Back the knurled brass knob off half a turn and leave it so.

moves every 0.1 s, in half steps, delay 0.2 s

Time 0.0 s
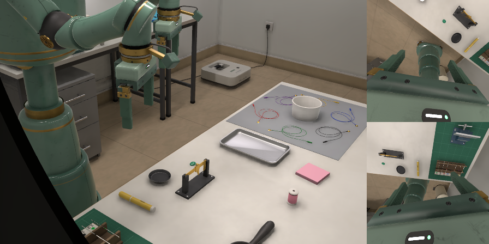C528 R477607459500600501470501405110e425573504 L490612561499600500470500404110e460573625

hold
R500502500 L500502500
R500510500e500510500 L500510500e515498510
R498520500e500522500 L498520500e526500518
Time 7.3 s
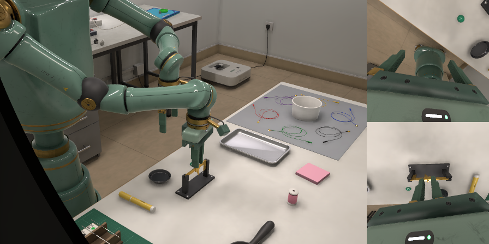C528 R512672508500600500455500411005e440618512 L490667561500600500470500405110e481609633

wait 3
R500498500500484500500
R500498500500466500500
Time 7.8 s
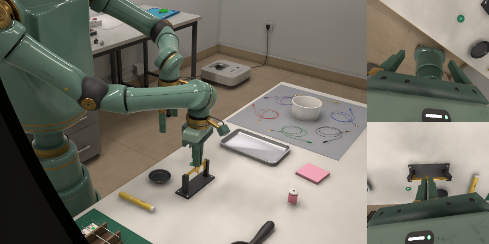C528 R512672508500600500455500411004e440618512 L490667561500600500470500405110e481609633

R500498500500444500500
R500498500500426500500
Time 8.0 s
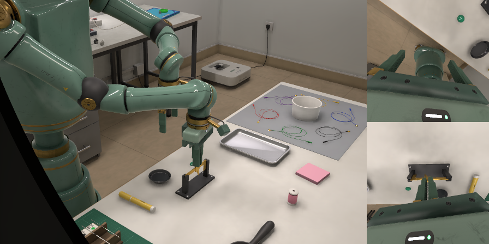C528 R512672508500600500459500409004e440618512 L490667561500600500470500405110e481609633

R500498500500412500500e501500478
R500498500500402500500
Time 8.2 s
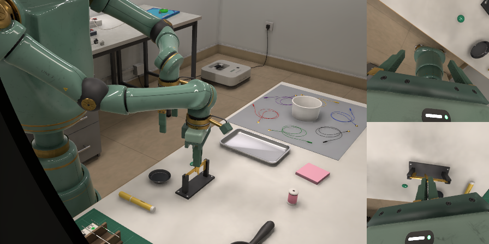C528 R512672508500600500485500401004e440619510 L490667561500600500470500405110e481609633

R500498498500396500500
R500498498498396500500e501502476
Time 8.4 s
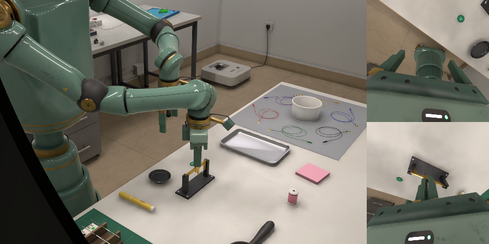C528 R512672508500600500518500402004e440619508 L490667561500600500470500405110e481609633

R500498498498396500500
R500498498498396500500
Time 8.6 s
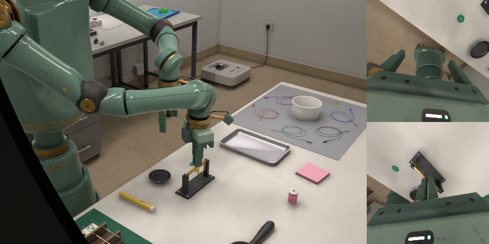C528 R512672508500600501554501416004e440619505 L490667561500600500470500405110e481609633

R500498498498396500500e504498474
R500498498498396500500e502498482
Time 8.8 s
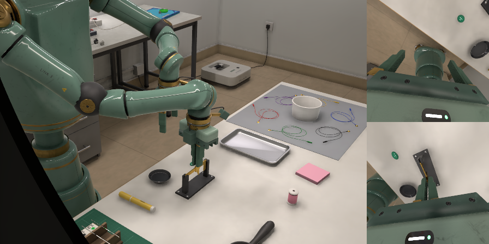C528 R512672508500600500581500442004e440619503 L490667561500600500470500405110e481609633

R500498498500394500500
R502498498500394500500e500500498
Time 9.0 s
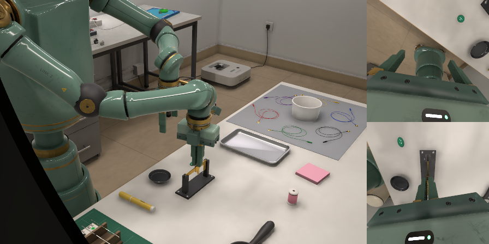C528 R512672508500600500597500476004e440618501 L490667561500600500470500405110e481609633

R502498498498396500500e499502504
R502498498498398498500
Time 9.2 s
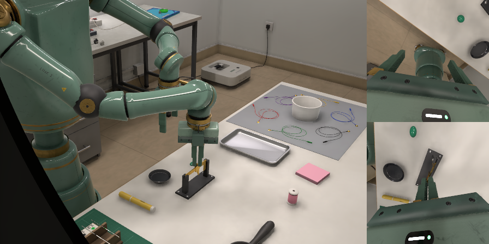C528 R512672508499600500599500515004e440618500 L490667561500600500470500405110e481609633

R502498498500406500500e498500500
R501498496500420500500
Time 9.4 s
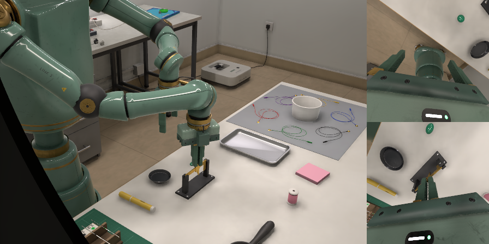C528 R512672508500600500586500551004e440619500 L490667561500600500470500405110e481609633

R502498498498442498500
R502498498498462498500e499500506
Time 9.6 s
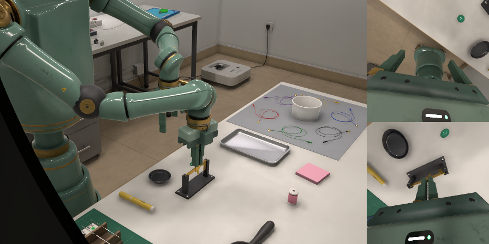C528 R512672508499600501565500576004e440618500 L490667561500600500470500405110e481609633

hold
R502498498500496500500
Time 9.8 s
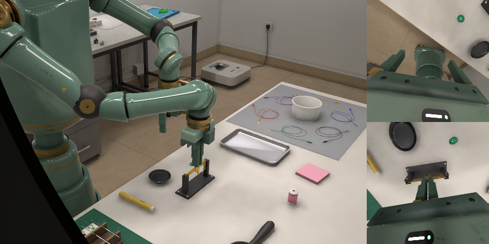C528 R512672508500600500549500587004e440619501 L490667561500600500470500405110e481609633

hold
hold
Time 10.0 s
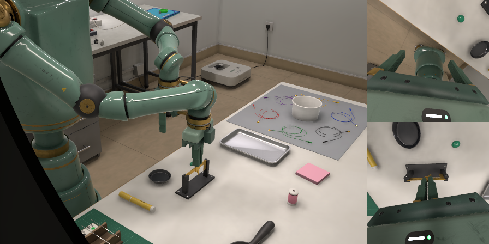C528 R512672508500600500545500589004e440618501 L490667561500600500470500405110e481609633

R501498496498500498528
hold
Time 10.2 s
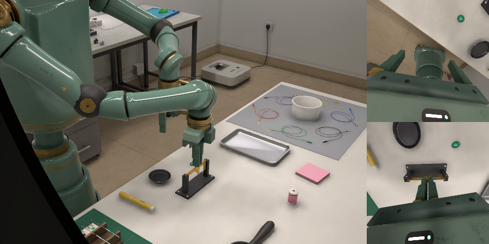C528 R512672508499600501544500590004e440618501 L490667561500600500470500405110e481609633

hold
R500500500500502500500
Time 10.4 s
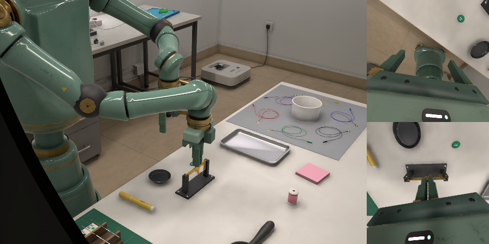C528 R512672508500600500544500590030e440618501 L490667561500600500470500405110e481609633

R500498502500502500522
R500484502
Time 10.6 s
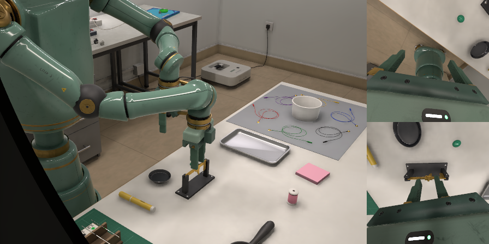C528 R512672508500600500544500590032e440619501 L490667561500600500470500405110e481609633

R498468500500500500528
R498444498
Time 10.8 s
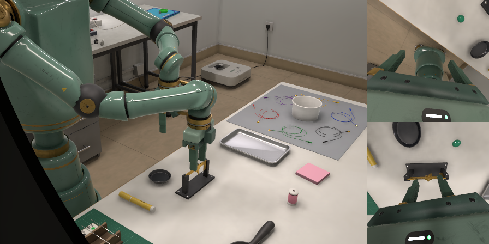C528 R512671508500600500545500589054e440618501 L490667561500600500470500405110e481609633

R500426500500500500527
R500418500
